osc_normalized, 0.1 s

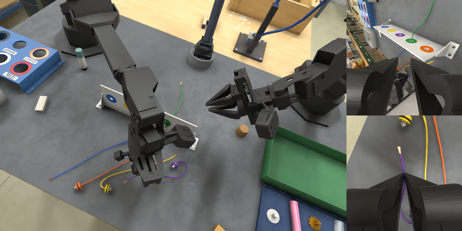R 525 -83 59, 23 1 -97, -83 -53 -20, 2. L 349 44 165, 12 -78 -61, 10 62 -78, 17. Camera 667 -37 565, -55 -1 -84, -23 96 14

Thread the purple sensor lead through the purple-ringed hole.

[0.000, 0.000, 0.003, 0.000, 0.000, 0.000, 1.00, 0.000, 0.000, 0.000, 0.000, 0.000, 0.000, 0.42]
